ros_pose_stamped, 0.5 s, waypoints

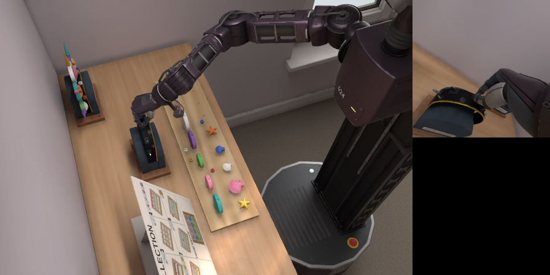R 650 -218 206, 15 -4 -99, 97 -20 15, 0, tips 14 36 104, 15 45 105, 5 38 53, -9 36 47, -18 35 43. Base. Camera 714 504 1215, -19 -51 -84, -94 35 0
pose: {position: {x: 0.6501, y: -0.2178, z: 0.2060}, orientation: {x: 0.774, y: 0.628, z: 0.044, w: 0.062}}
gripper: {position: 0.0000}
thumb: {thumb_x: 0.0139, thumb_y: 0.0356, thumb_z: 0.1039}
index: {index_x: 0.0153, index_y: 0.0447, index_z: 0.1053}
middle: {middle_x: 0.0054, middle_y: 0.0377, middle_z: 0.0527}
ring: {ring_x: -0.0088, ring_y: 0.0357, ring_z: 0.0470}
little: {little_x: -0.0181, little_y: 0.0349, little_z: 0.0428}
base: {forward: 0.0000, left: 0.0000, turn_left: 0.000}

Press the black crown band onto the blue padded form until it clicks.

pose: {position: {x: 0.6546, y: -0.2182, z: 0.1721}, orientation: {x: 0.775, y: 0.630, z: 0.030, w: 0.048}}
thumb: {thumb_x: 0.0171, thumb_y: 0.0518, thumb_z: 0.0968}
index: {index_x: 0.0166, index_y: 0.0289, index_z: 0.0980}
middle: {middle_x: 0.0054, middle_y: 0.0377, middle_z: 0.0526}
ring: {ring_x: -0.0089, ring_y: 0.0359, ring_z: 0.0467}
little: {little_x: -0.0178, little_y: 0.0348, little_z: 0.0428}
base: {forward: 0.0000, left: -0.0001, turn_left: 0.000}
